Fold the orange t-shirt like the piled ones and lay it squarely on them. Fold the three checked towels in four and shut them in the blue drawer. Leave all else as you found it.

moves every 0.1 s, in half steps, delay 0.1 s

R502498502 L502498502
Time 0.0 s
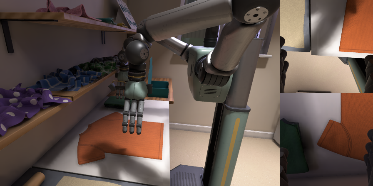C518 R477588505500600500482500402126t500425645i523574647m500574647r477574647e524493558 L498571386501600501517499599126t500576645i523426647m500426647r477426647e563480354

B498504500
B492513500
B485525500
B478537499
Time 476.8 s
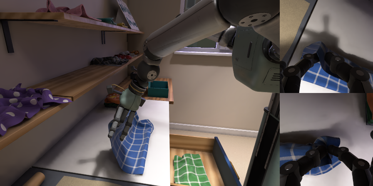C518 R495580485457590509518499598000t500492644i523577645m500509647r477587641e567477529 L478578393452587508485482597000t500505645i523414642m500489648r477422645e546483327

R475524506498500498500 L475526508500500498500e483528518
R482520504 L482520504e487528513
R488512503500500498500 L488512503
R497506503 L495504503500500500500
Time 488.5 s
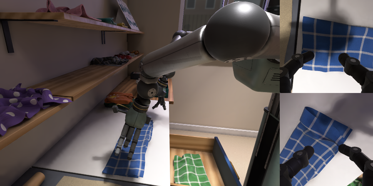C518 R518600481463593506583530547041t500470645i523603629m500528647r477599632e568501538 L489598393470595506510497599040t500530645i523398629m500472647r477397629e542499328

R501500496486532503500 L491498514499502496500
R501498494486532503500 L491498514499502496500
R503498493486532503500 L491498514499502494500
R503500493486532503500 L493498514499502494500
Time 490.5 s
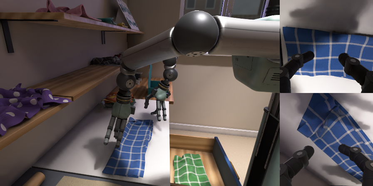C518 R517601470457590507556532424041t500470645i523603629m500528647r477599632e564509531 L479598407487599502516500599040t500530645i523398629m500472647r477397629e532499352

R499502484485532505500 L496502511499502496500
R500502482485532505500e490504482 L497500513499502496500
R500502482485530505500e489490476 L499500513499500496500
R497502478485530505500e488494474 L499502515499500496500
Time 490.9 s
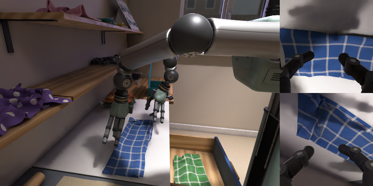C518 R516602466456589507535525409041t500470645i523603629m500528647r477599632e562511528 L478599410490600502517500599040t500530645i523398629m500472647r477397629e531500357

R496502474485532505500e487506476 L501502516499502496500
R498504472485532505500e485502469 L502504520499502496500
R497506468485532505500e483498461 L505506523499502494500
R495506460485530507500e483506459 L506506529
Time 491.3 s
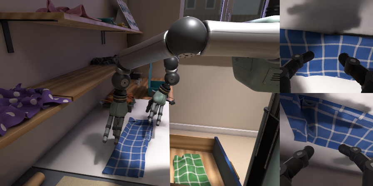C518 R515603461454588508511515402041t500470645i523603629m500528647r477599632e559510522 L478600414494600502518499598040t500530645i523398629m500472647r477397629e531501363

R491510442486528509500e481520443 L512510546497500495500
R488518427486528509500e477516423 L516516562499500494500
R487524423488526509500e478512411 L515524568499500494500
R488528429490520508500e486518419 L513530561499500494500
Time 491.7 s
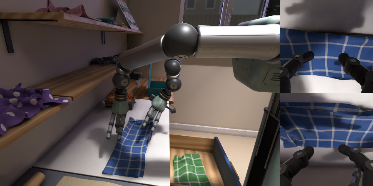C518 R512606447450586509489504401041t500470645i523603629m500528647r477599632e555512509 L480603425499600501518500598040t500530645i523398629m500472647r477397629e530504374

R491536441493510506500 L515538552499500494500
R493540459 L512542538
R496536470 L511538530500500498500
R496526480 L508530519500500498500
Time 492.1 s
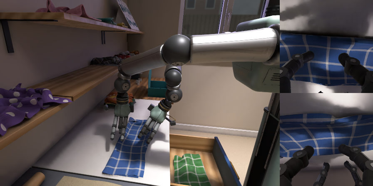C518 R510614436448585510482500402041t500470645i523603629m500528647r477599632e553517494 L482612435503600500518500598040t500530645i523398629m500472647r477397629e532511390

R498514490 L506516509
R502504498
hold
hold
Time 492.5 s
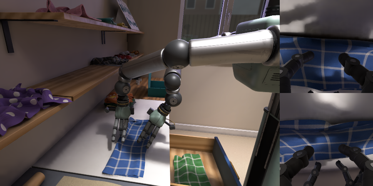C518 R509617434448585509482500402041t500470645i523603629m500528647r477599632e554520491 L482616437503600500518500598040t500530645i523398629m500472647r477397629e534514395

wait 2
L503498497
L505496495
L505496497
hold
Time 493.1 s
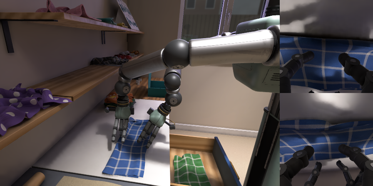C518 R509617434448585509482500402041t500470645i523603629m500528647r477599632e554520491 L482616437503600500518500598040t500530645i523398629m500472647r477397629e533514394

hold
R502510500 L503510497
R502520500 L503520495
R502522500 L503524495
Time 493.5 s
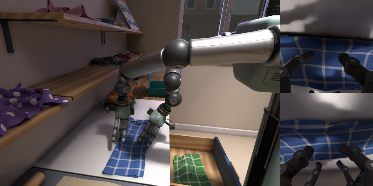C518 R509618434448585509482500402041t500470645i523603629m500528647r477599632e554521491 L482616436503600500518500598040t500530645i523398629m500472647r477397629e533515394

R500518500 L503520497
R502516502 L504514499
R502512500 L504510499
R502510500 L504510499
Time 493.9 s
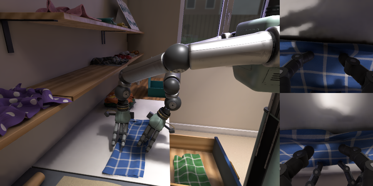C518 R509623434448585509482500402041t500470645i523603629m500528647r477599632e554524490 L482621436503600500518500598040t500530645i523398629m500472647r477397629e534518395

R502510502 L504508499
R502508502 L504506499
R500504500 L504504499
R502504500 L504504499
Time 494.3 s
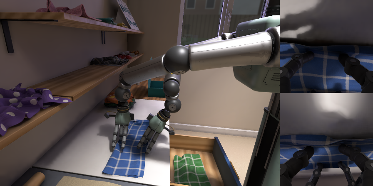C518 R509625434448585509482500402041t500470645i523603629m500528647r477599632e555525490 L482623436503600500518500598040t500530645i523398629m500472647r477397629e535519396

Rt500500499
hold
Lt500499500
hold
Rt500501500m500498500 Lt500498500m500502500
R502504500t500504500m500495500 L504506499t500495500m500505500
hold
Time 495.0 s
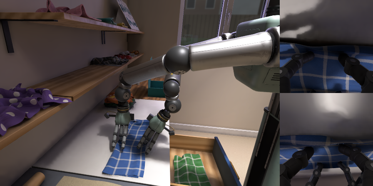C518 R509625434448585509482500402040t500470644i523603629m500527646r477599632e555525490 L482623436503600499518500598039t500529645i523398629m500473646r477397629e535520397

R502506502m500495500 Lt500495500
Rt500504500m500495500 Lt500495500m500504500
Lt500495500m500504500
Rm500495500 Lt500495500m500504500
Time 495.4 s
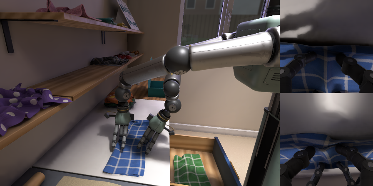C518 R509625434448585510482500402032t500472644i523603629m500522646r477599632e555525490 L482623436503600500518500598029t500524645i523398629m500477646r477397629e535520397

Rt500504500m500495500 Lt500495500m500504500
hold
Rm500496500 Lt500496500m500503501
Rt500504500m500496500 Lt500496500m500503501
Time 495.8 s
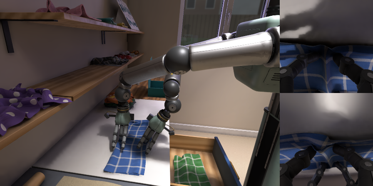C518 R509625434448585510482500402026t500474644i523603629m500518646r477599632e555525490 L482623436503600500518500598021t500520645i523398629m500481646r477397629e535520397

Rm500496500 Lt500496501m500504501
Rm500496500 Lt500496500m500504500
Rt500504500m500496500 Lt500495500m500504500
Rm500496500 Lt500495500m500505500
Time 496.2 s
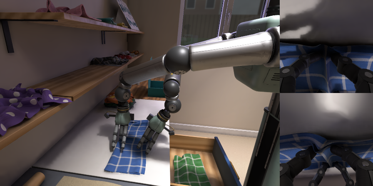C518 R509625434448585510482500402021t500475645i523603629m500514646r477599632e555525490 L482623436503600500518500598015t500517645i523398629m500484646r477397629e535520397

Rt500504500m500496500 Lt500495500
Rt500504500m500496500 Lt500495500m500504500
Rt500504500m500496500 Lt500495500m500505500
Rt500504500m500495500 Lt500495500
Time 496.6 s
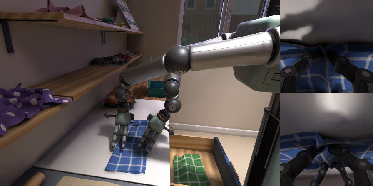C518 R509625434448585510482501402015t500477645i523603629m500510646r477599632e555525490 L482623436503600500518500598007t500512645i523398629m500487646r477397629e535520397

Rt500504500m500495500 Lt500500499m500505500
Rt500505500m500495500 Lt500493497i500501501m500510496r500501500
Rm500494500 Lt500480490i500504503m500528485r500503503
Rt500505500m500494500 Lt500470482i500506505m500541471r500506505
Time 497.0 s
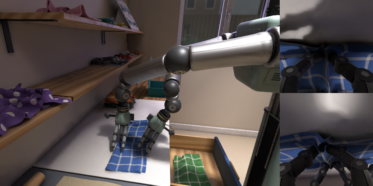C518 R509625434447585510482500402010t500479645i523603629m500507647r477599632e555525490 L482623436503600500518500598003t500511645i523398630m500490646r477399631e535520397

Rt500506500m500498499 Lt500469480i500506505m500542467r500507505
Rt500502499m500496498 Li500506505r500507505
Rt500515494i500497503m500478488r500502498 Li500506505r500507505
Rt500526487i500494505m500462473r500499501 Li500507505r500507504
